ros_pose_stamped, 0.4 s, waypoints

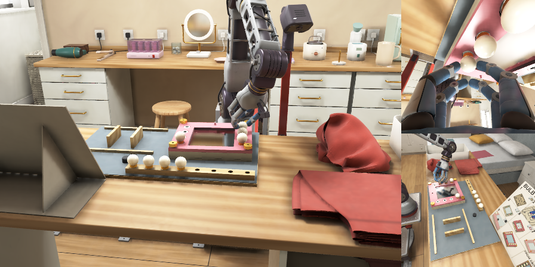R 608 32 893, -47 -32 -82, 57 -82 0, 28, tips 18 -21 147, 18 23 147, -18 8 143, -18 -8 143. Base. Camera 1786 86 1314, -92 -15 -37, -15 99 -2
pose: {position: {x: 0.6083, y: 0.0322, z: 0.8927}, orientation: {x: 0.911, y: 0.286, z: -0.283, w: 0.089}}
gripper: {position: 0.0279}
thumb: {thumb_x: 0.0182, thumb_y: -0.0209, thumb_z: 0.1470}
index: {index_x: 0.0184, index_y: 0.0230, index_z: 0.1473}
middle: {middle_x: -0.0184, middle_y: 0.0083, middle_z: 0.1425}
ring: {ring_x: -0.0184, ring_y: -0.0078, ring_z: 0.1428}
base: {forward: 0.0000, left: 0.0000, turn_left: 0.000}

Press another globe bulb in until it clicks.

pose: {position: {x: 0.6191, y: 0.0148, z: 0.9113}, orientation: {x: 0.911, y: 0.286, z: -0.283, w: 0.088}}
gripper: {position: 0.0424}
thumb: {thumb_x: 0.0182, thumb_y: -0.0276, thumb_z: 0.1470}
index: {index_x: 0.0184, index_y: 0.0298, index_z: 0.1473}
middle: {middle_x: -0.0184, middle_y: 0.0252, middle_z: 0.1460}
ring: {ring_x: -0.0184, ring_y: -0.0257, ring_z: 0.1463}
base: {forward: 0.0000, left: -0.0001, turn_left: 0.000}
